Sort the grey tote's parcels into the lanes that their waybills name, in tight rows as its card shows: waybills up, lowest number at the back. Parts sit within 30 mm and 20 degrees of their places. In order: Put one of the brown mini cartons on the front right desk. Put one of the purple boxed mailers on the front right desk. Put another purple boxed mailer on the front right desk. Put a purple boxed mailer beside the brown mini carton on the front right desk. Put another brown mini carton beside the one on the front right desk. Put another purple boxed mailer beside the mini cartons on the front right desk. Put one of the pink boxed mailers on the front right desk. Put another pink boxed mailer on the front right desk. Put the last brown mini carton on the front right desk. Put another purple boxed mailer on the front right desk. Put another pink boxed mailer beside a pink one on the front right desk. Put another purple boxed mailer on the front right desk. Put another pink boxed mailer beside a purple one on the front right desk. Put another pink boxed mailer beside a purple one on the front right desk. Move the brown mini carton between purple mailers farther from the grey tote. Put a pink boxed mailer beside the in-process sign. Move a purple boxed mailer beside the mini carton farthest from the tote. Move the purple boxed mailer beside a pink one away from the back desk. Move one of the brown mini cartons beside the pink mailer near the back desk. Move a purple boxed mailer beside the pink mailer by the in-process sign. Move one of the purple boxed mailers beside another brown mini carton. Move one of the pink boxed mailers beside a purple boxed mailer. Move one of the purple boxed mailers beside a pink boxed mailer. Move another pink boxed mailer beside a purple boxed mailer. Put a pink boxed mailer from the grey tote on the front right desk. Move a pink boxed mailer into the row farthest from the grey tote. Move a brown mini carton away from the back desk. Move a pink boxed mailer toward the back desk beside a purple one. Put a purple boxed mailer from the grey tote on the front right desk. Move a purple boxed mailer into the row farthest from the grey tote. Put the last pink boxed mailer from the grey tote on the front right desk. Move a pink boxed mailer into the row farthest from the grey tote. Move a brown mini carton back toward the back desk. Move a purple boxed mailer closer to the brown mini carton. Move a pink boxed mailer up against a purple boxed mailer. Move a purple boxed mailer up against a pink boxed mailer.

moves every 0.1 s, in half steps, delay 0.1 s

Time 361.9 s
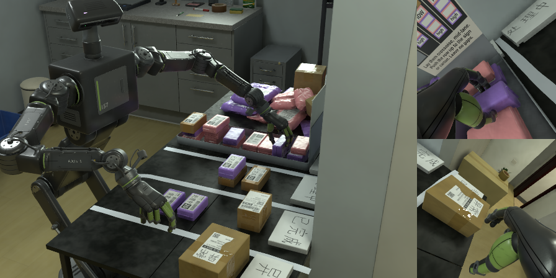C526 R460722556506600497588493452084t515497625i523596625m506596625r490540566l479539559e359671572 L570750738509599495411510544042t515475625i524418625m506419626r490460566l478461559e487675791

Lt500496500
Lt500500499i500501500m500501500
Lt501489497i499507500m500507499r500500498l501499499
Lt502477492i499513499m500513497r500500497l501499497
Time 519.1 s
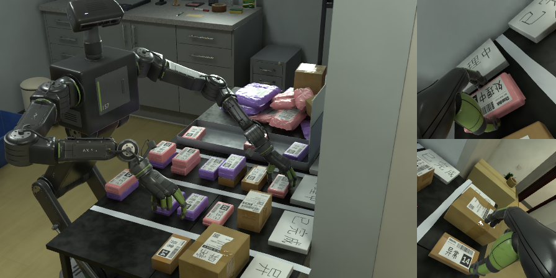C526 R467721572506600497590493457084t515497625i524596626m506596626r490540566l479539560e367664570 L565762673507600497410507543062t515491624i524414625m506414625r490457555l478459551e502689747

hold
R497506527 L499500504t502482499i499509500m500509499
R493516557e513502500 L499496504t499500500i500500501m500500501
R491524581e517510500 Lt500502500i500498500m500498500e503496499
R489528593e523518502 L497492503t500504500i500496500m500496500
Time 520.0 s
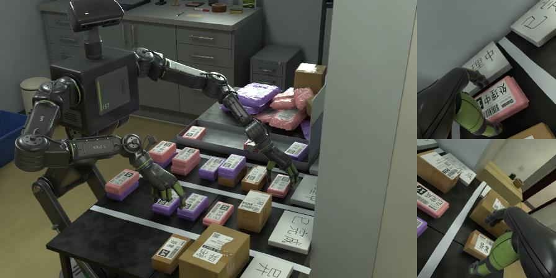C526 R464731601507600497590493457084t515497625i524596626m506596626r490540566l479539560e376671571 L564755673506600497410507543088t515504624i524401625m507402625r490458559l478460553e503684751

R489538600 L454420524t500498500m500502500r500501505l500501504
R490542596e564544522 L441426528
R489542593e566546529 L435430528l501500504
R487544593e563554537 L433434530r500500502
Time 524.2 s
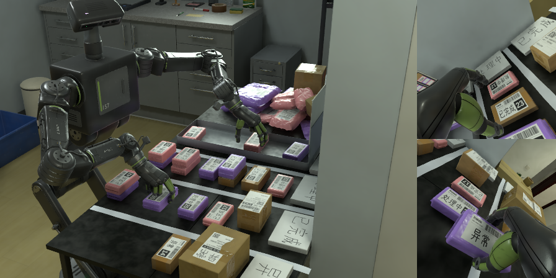C526 R454744622506600497590493457065t515507625i524587625m506587625r490541557l479540552e381681574 L536721687506600497410507543084t515503624i524404626m507403625r490460566l479461560e499670776

R476510405e412470484
R476524405501500498500r500502499l500501499e418478493
R476532405e427478496
R477536407
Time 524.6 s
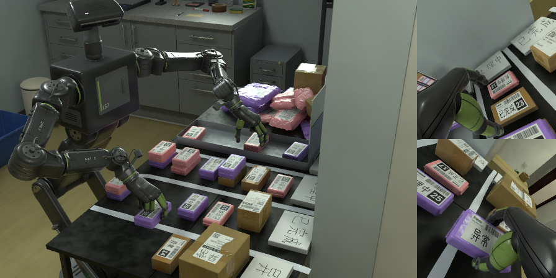C526 R448750599506600497590493457065t515507625i524587625m506587625r490543556l478542551e364675572 L536721687506600497410507543084t515503624i524404626m507403625r490460566l479461560e499670776

R479532412
R479528425500502500500
R482522441
R490510467
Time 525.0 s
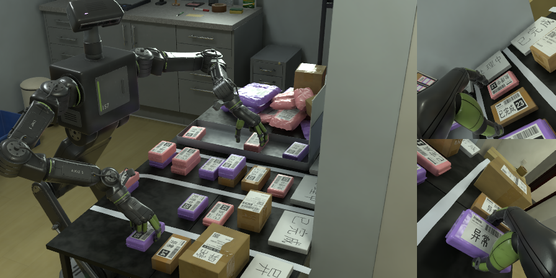C526 R445756585506600497590493457065t515507625i524587625m506587625r490543556l478542551e356673572 L536721687506600497410507543084t515503624i524404626m507403625r490460566l479461560e499670776

hold
R500496500
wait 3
R499498504
hold
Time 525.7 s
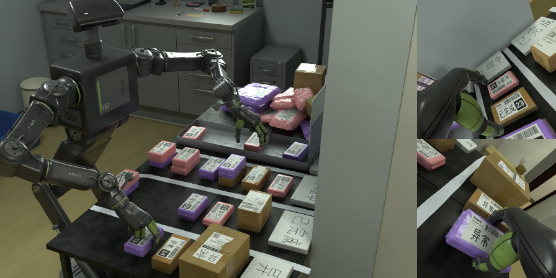C526 R445757583506600497590493457065t515507625i524587625m506587625r490543556l478542551e355673572 L536721687506600497410507543084t515503624i524404626m507403625r490460566l479461560e499670776

hold
hold
R503514499
R508530496
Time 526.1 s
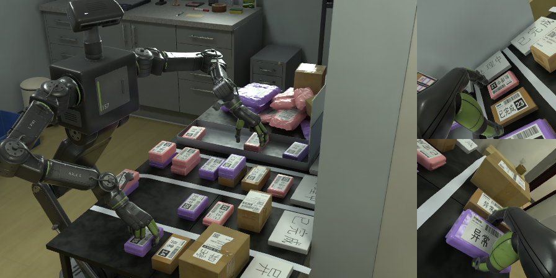C526 R445759583506600497590493457065t515507625i524587625m506587625r490543556l478542551e356674572 L536721687507600497410507543084t515503624i524404626m507403625r490460566l479461560e499670776

R517524493
R528508486
R533500484e533500497
R533498484e533498497
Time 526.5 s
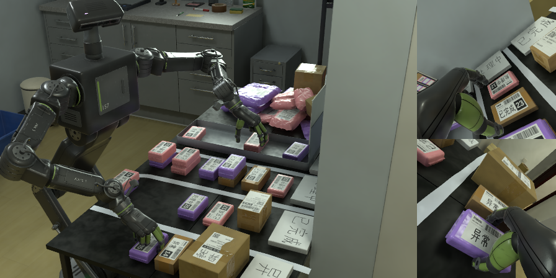C526 R450762580506600497590493457065t515507625i524587625m506587625r490543556l478542551e362676572 L536721687506600497410507543084t515503624i524404626m507403625r490460566l479461560e499670776

R527504488e528504499
R518510491e521508501
R508506496e513504500
hold
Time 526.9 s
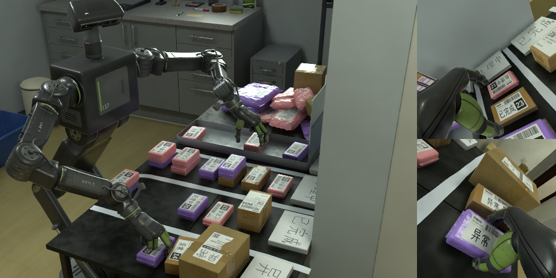C526 R455763579506600497590493457065t515507625i524587626m506587625r490543556l478542551e366677572 L536721687506600497410507543084t515503624i524404626m507403625r490460566l479461560e499670776

R500502500
hold
Rt503527497i499487500m500487499
R498498499t501509500i500496500m500496500
R498494499t500499500i500501500m500501500
Rt500497500i500503500m500503500
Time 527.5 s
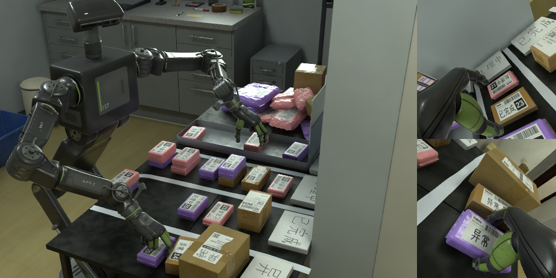C526 R455763578506600497590494457067t515506625i524587626m506587625r490543556l478542551e366677572 L536721687506600497410507543084t515503624i524404626m507403625r490460566l479461560e499670776

R499492502t500496500i500505500m500505500
R497470501t500491500i500510500m500510500r500498504l500499504
R499444504t500493500i500506500m500510500l500499503
R505426516t500496500r500498507l501498506
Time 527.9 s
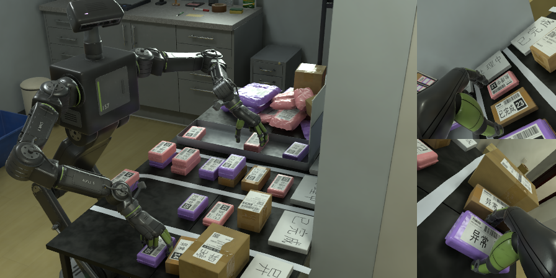C526 R455757578506600497590493457085t515497625i524597626m506597625r490541559l478541553e364674571 L536721687506600497410507543084t515503624i524404626m507403625r490460566l479461560e499670776

R514426534m500500499r500500504l500500503
R526450560t500501500m500498500r500500502l500500503e533486497
R537478583m500497500r500500502l500500502
R542496593r500500502
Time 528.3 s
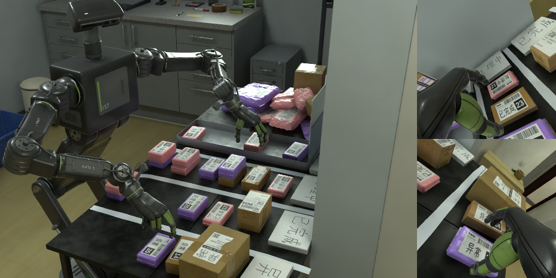C526 R460747590506600497590493456085t515497625i524596626m506597625r490541563l478540557e370671571 L536721687507600497410507543084t515503624i524404626m507403625r490460566l479461560e499670776

R542500593
R540502592r500500502l501500501e583528518
R540504592e587524524
R540508592e587528530
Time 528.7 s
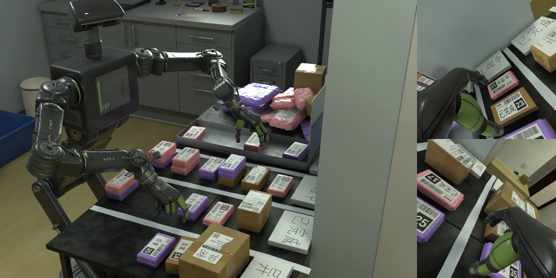C526 R469747608507600497590493456084t515497625i524596626m506596625r490541565l479540559e387677575 L536721687506600497410507543084t515503624i524404626m507403625r490460566l479461560e499670776

R543510591r500499501l500499501e588532539
R541514590e586534546
R538514587500500500500e580530551
R533512575
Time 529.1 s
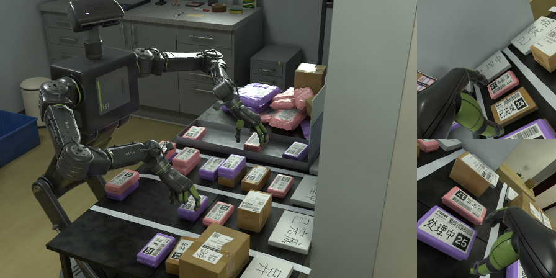C526 R479750630506600497590493456084t515497625i524596626m506596625r490540566l478539560e405684584 L536721687506600497410507543084t515503624i524404626m507403625r490460566l479461560e499670776

R527508558
R512504532
R503500510
hold
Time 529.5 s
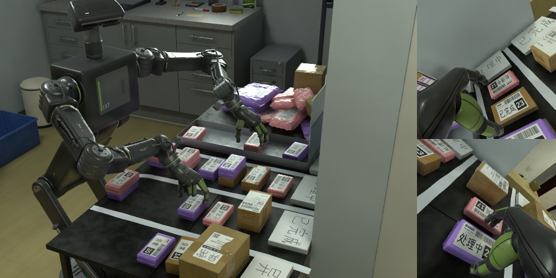C526 R483752638506600497590493456084t515497625i524596626m506596625r490540566l478539560e412687590 L536722687506600497410507543084t515503624i524404626m507403625r490460566l479461560e499670776

hold
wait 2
R496498499
hold
hold
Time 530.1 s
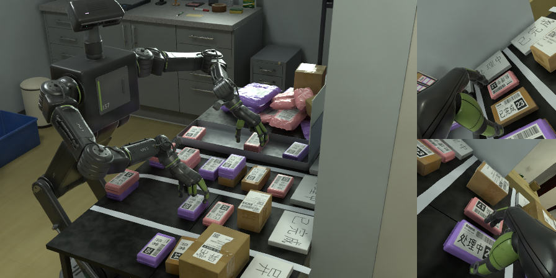C526 R483752638507600497590493456084t515497625i524596626m506596625r490540566l478539560e412687589 L536721687506600497410507543084t515503624i524404626m507403625r490460566l479461560e499670776

R496498499
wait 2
R498518499
R498536499
R498542499e501518509
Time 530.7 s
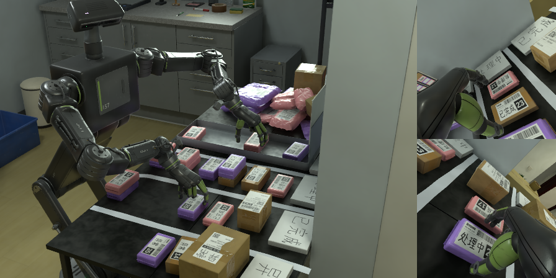C526 R482756638506600497590493456084t515497625i524596626m506596625r490540566l478539560e411689590 L536721687506600497410507543084t515503624i524404626m507403625r490460566l479461560e499670776

R499536497
R498522499
hold
hold
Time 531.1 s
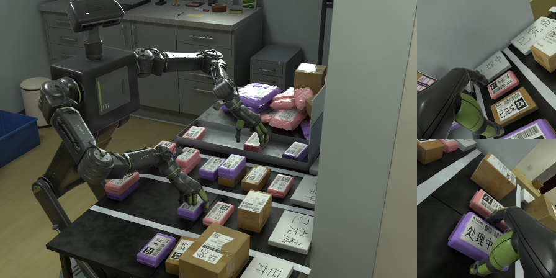C526 R483761638507600497590493456084t515497625i524596626m506596625r490540566l478539560e411692591 L536721687506600497410507543084t515503624i524404626m507403625r490460566l479461560e499670776

hold
Rt500504500i500496500m500495500
hold
Rt500504500m500495500
Rt500504500i500497500m500495500
Rt500504500i500496500m500495500
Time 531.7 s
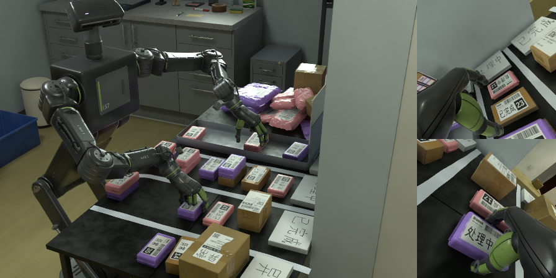C526 R483761638507600497590493456074t515502625i524592626m506590625r490540566l478539560e411692591 L536721687506600497410507543084t515503624i524404626m507403625r490460566l479461560e499670776

Rt500504500m500495500
Rt500504500i500496500m500495500
Rt500504500i500496500m500495500
Rt500499500m500501500
Ri500496500m500501500
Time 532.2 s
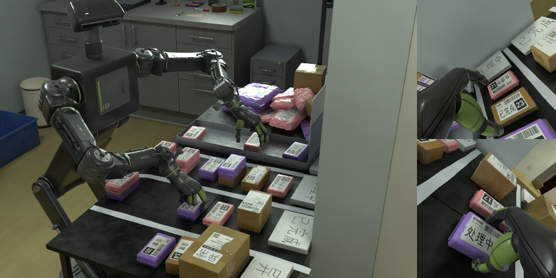C526 R483761638507600497590493456067t515504625i524585626m506587625r490540566l478539560e411692591 L536721687506600497410507543084t515503624i524404626m507403625r490460566l479461560e499670776

Rt500505500i500499500m500497500
Rt501519499i499493500m500490499r500500498l501501498
Rt502532496i499487499m500485497r500500497
Rt502535495i499484499m500483497r500500497l501500497
R498498499t502535494i499482498m500481496r500500497l501500497
Rr500500497
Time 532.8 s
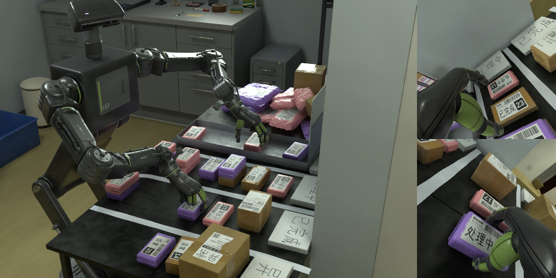C526 R483761638507600497590493456062t515508625i524585626m507585625r490540563l479539557e411692591 L536721687506600497410507543084t515503624i524404626m507403625r490460566l479461560e499670776

R497486501r500500497l500500498
R495464502m499482496r500500497l500500498
R478452509
R450460521r500501497l500501498e491486489
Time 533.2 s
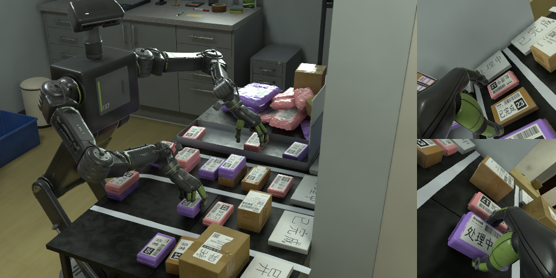C526 R481755639507600497590493456062t515507625i524584626m506584625r490540560l479539554e411690590 L536722687506600497410507543084t515503624i524404626m507403625r490460566l479461560e499670776

R428482530e486500491
R420500536e484518499
R422512535499498502500r499501499l500501498e484526503
R435512528e488522504
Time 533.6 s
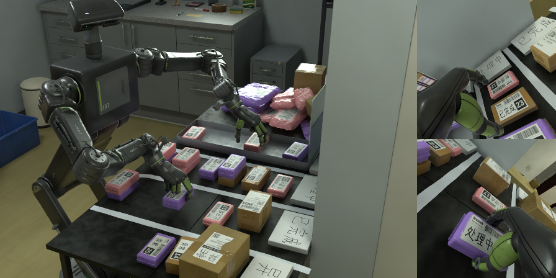C526 R464755646507600497590493457062t515507625i524584626m506584625r490541557l479541552e407692589 L536721687506600497410507543084t515503624i524404626m507403625r490460566l479461560e499670776

R457510519
R480504508r500501499
hold
hold
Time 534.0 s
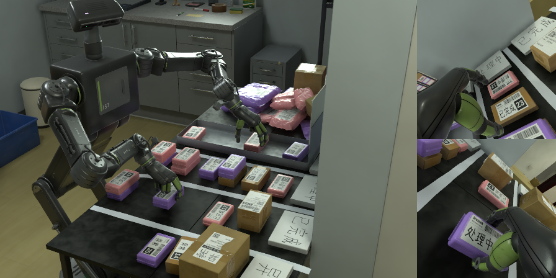C526 R460756648506600497590493457062t515507625i524584626m506584625r490542556l478541551e406694589 L536721687506600497410507543084t515503624i524404626m507403625r490460566l479461560e499670776

R498514499
R498528499
R496532499
R496526499
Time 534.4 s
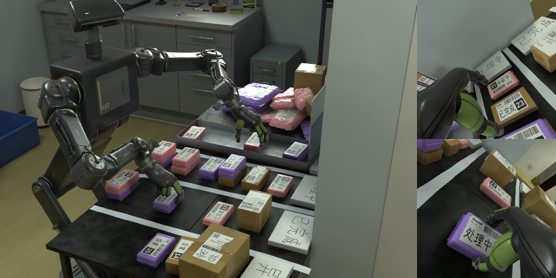C526 R460761648506600497590493457062t515507625i524584626m506584625r490542556l478541551e405697590 L536721687506600497410507543084t515503624i524404626m507403625r490460566l479461560e499670776

R498514499
R498504499
hold
hold
R498494499t501527497i499487499m500486498r500501500 L503518497
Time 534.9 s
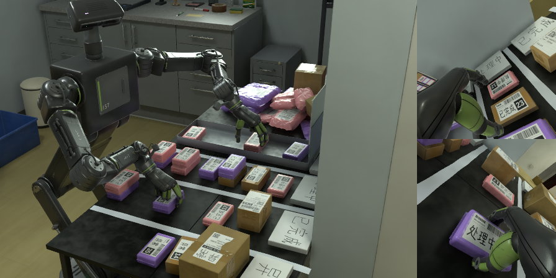C526 R460763648506600497590493457062t515507625i524584626m506584625r490542556l478541551e405698591 L536721687506600497410507543084t515503624i524404626m507403625r490460566l479461560e499670776

R498492499t500509500i500496500m500495500 L509540493
Rt500499500i500501500m500501500r500499500 L514560490
R498490499t500497500i500503500m500503500r500499500e505492498 L518570489
R498468495t500496500i500505500m500505500e505480491 L518574489
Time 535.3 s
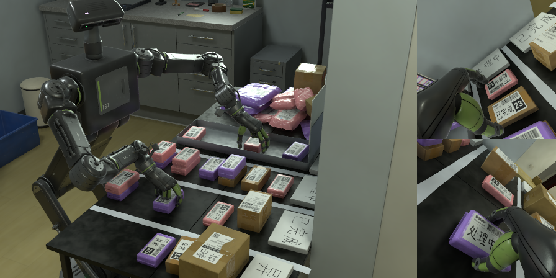C526 R460762648506600497590493457066t515505625i524586626m506586626r490542556l478541551e405697590 L539734685506600497410507543084t515503624i524404626m507403625r490460566l479461560e499675773

R494442485t500490500i500512500m500512500r500500503l500500503e498466480 L516572491
R492428463t500492500i500509500m500509500r500499504l500499503e483452464 L508562494
R489424441t500496500r500499507l501498506e464440452 L501550496
R486432423l500499504e442436446 L499526497
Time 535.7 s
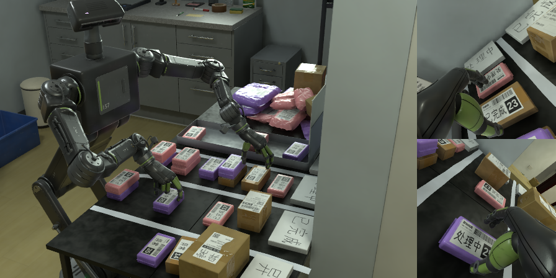C526 R459750642506600497590493457085t515496625i524596626m506596626r490541560l478541553e401687583 L542747684506600497410507543084t515503624i524404626m507403625r490460566l479461560e499681769

R484442412r500500504l500500503e423436446 L498506499
R484450406r500500502l500500502e413438453
R483454403r500500502e407442464
R483454403e404448473
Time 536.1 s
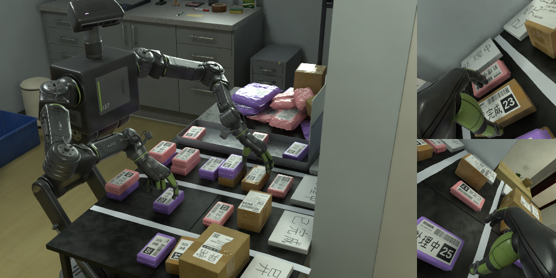C526 R456737620506600497590493457085t515497625i524597626m506597626r490540565l478539558e383674573 L542749684506600497410507543084t515503624i524404626m507403625r490460566l479461560e499682769

R485456404501500498500l500500501e407450483
R485458404
R485460402
R483462401l501500501
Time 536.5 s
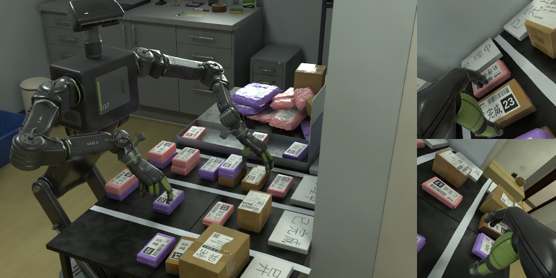C526 R453729602506600497590493457085t515497625i524597626m506597626r490540566l478539559e363665570 L542749684506600497410507543084t515503624i524404626m507403625r490460566l479461560e499682769

R485464404
R486470417
R489476433
R494484462
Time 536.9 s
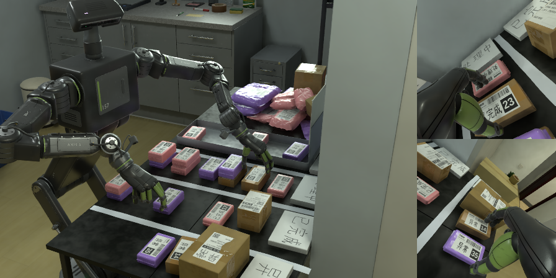C526 R450723582506600497590493457085t515497625i524597626m506597626r490540566l479539560e352661572 L542749684506600497410507543084t515503624i524404626m507403625r490460566l479461560e499682769

hold
hold
hold
hold
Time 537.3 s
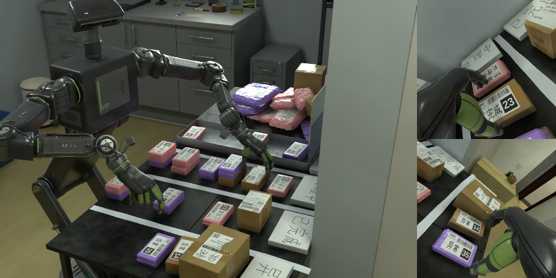C526 R450721579506600497590493457085t515497625i524597626m506597626r490540566l479539560e351661572 L542749684506600497410507543084t515503624i524404626m507403625r490460566l479461560e499682769

hold
R499498504
hold
R499498504
hold
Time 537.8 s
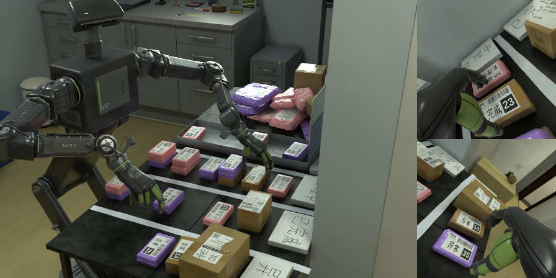C526 R450722579506600497590493457085t515497625i524597626m506597626r490540566l479539560e351661572 L542749684506600497410507543084t515503624i524404626m507403625r490460566l479461560e499682769

hold
L499522502
L499546502
L499554504
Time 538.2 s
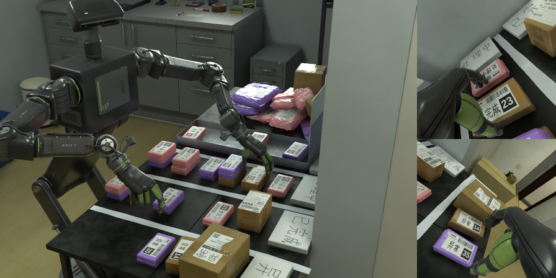C526 R450722579506600497590493457085t515497625i524597626m506597626r490540566l479539560e351661572 L542754684506600497410507543084t515503624i524404626m507403625r490460566l479461560e499684768

L499546504
L497526501
L499508502
hold
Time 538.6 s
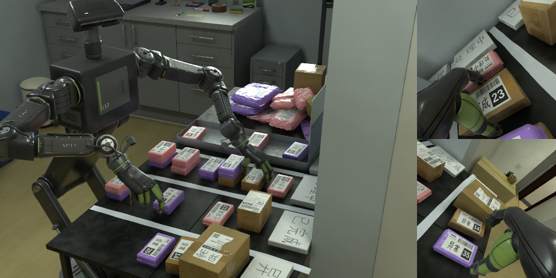C526 R450722579506600497590493457085t515497625i524597626m506597626r490540566l479539560e351661572 L542761684506600497410507543084t515503624i524404626m507403625r490460566l479461560e498687767

hold
Lt500495500i500504500m500505500
hold
Lt500495500i500504500m500505500
Lt500495500i500504500m500505500
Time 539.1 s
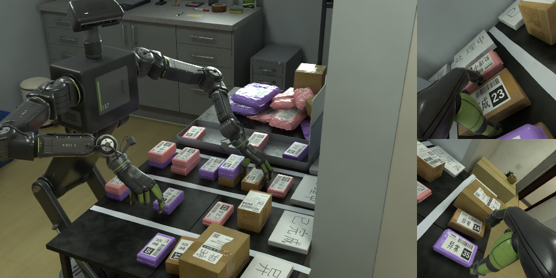C526 R450722579506600497590493457085t515497625i524597626m506597626r490540566l479539560e351661572 L542761684506600497410507543075t515498624i524408626m507408625r490460566l479461560e498687767

Lt500495500i500504500m500505500
Lt500495500i500504500m500505500
Lt499500500i500504500m500505500
Lt500501500i500504500m499500500
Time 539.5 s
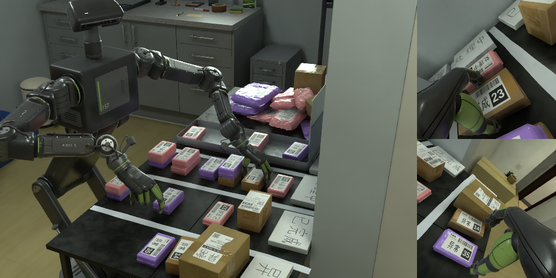C526 R450722579506600497590493457085t515497625i524597626m506597626r490540566l479539560e351661572 L542761684506600497410507543068t515495624i524412625m507412625r490460566l479461560e498687767

Lt500494500i500502500m500502500
Lt501479499i500506500m500507499r500500498l500500498
Lt502466496i499513500m500515498r500500497
Lt502465494i499516499m499517496l501500497
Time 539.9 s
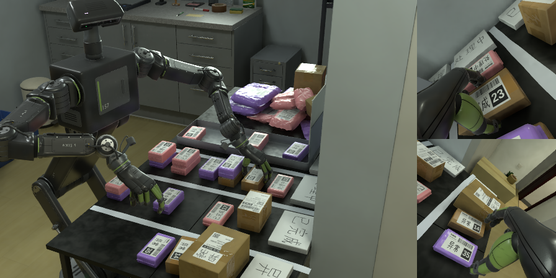C526 R450722579506600497590493457085t515497625i524597626m506597626r490540566l479539560e351661572 L542761684506600497410507543064t515492624i524413626m506413625r490460563l479461557e498687767

Lt502465494i499518499m499519496r500500497
Lr500500497l501499497
L497492501
L497470501r500500497l500500498
L500442500l500500498e507472509
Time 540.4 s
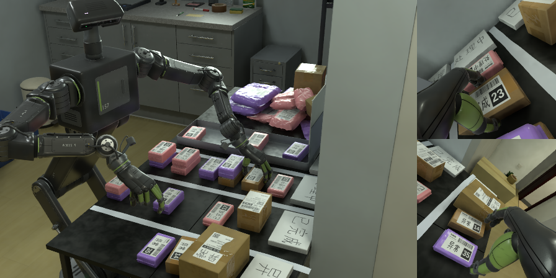C526 R450722579506600497590493457085t515497625i524597626m506597626r490540566l479539560e351661572 L542760684506600497410507543064t515492625i524413626m506413625r490460561l479460555e498686767

L497416497r500499497l500500498e511460512
L486404491e509460510
L465412477r500499498l500499498e510472497
L446426460e512484479
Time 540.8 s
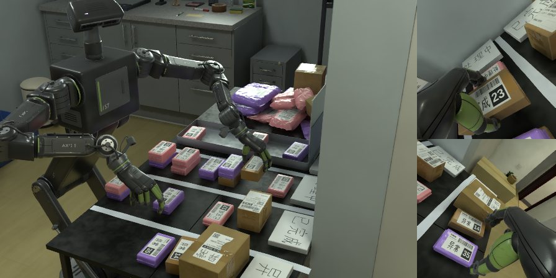C526 R450721579506600497590493457085t515497625i524597626m506597626r490540566l479539560e351661572 L539740682507600497410508543064t515492625i524413626m506413625r490459557l479460552e500678769

L432452445e514500460
L424472438r499499499l500499499e515510446
L418490438e513516437
L416496437
